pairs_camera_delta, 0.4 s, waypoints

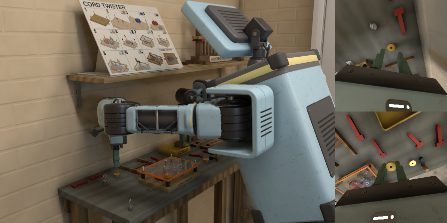R 80 138 1506, 1 98 21, 81 -13 57, 24. L -206 203 1362, 1 98 20, -24 -20 95, 36. Base. Camera 540, -1 -98 -21

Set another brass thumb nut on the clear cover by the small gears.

R: position x=-54 y=+1 z=-61 rotation rx=+0.0 ry=-0.1 rz=+0.0 grip=-24 | L: position x=+0 y=-1 z=+0 rotation rx=+0.1 ry=+0.0 rz=+0.0 | base forward=+0 left=+0 turn_left=+0.0
